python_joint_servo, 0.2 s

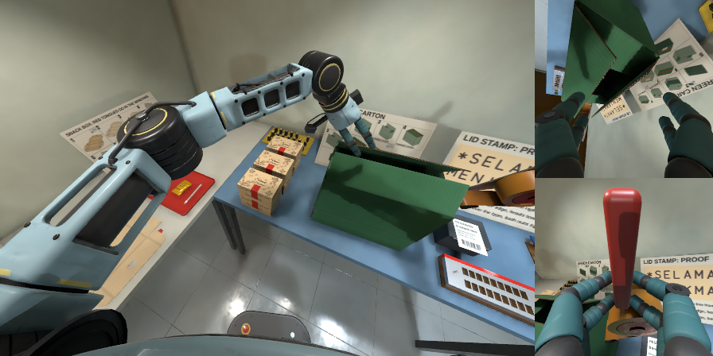R joints 125 124 -108 99 119 -36 58, 448 -624 402, 98 2 -19, -2 -97 -23, 16, tips 18 -18 129, 19 14 129, -19 14 128, -19 -18 129. L joints 95 -3 -81 57 95 -59 -107, 571 -193 379, 26 -61 -75, 96 27 11, 102, tips 19 59 131, 19 -59 131, -19 -59 131, -19 59 131. Torso joints 771. Base. Head 6 49. Camera 132 4 669, 65 7 -75, 10 -100 0
right.servo_j([2.175, 2.158, -1.879, 1.722, 2.084, -0.620, 1.008])
right.gripper.move(0.016)
right.move_thumb(0.018, -0.018, 0.129)
right.move_index(0.019, 0.014, 0.129)
right.move_middle(-0.019, 0.014, 0.128)
right.move_ring(-0.019, -0.018, 0.129)
left.servo_j([1.666, -0.053, -1.411, 1.001, 1.655, -1.024, -1.869])
left.gripper.move(0.102)
left.move_thumb(0.019, 0.059, 0.131)
left.move_index(0.019, -0.059, 0.131)
left.move_middle(-0.019, -0.059, 0.131)
left.move_ring(-0.019, 0.059, 0.131)
torso.move(0.771)
base.move(0.000, 0.000, 0.000)
head.move(0.098, 0.851)

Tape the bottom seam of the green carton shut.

right.servo_j([2.247, 2.142, -1.949, 1.524, 2.278, -0.712, 1.061])
right.gripper.move(0.001)
right.move_thumb(0.018, -0.005, 0.124)
right.move_index(0.019, -0.007, 0.118)
right.move_middle(-0.019, -0.009, 0.115)
right.move_ring(-0.019, 0.008, 0.117)
left.servo_j([1.638, -0.186, -1.380, 0.824, 1.673, -0.998, -1.888])
left.gripper.move(0.104)
left.move_index(0.019, -0.060, 0.131)
left.move_middle(-0.019, -0.060, 0.131)
left.move_ring(-0.019, 0.060, 0.131)
head.move(0.101, 0.851)
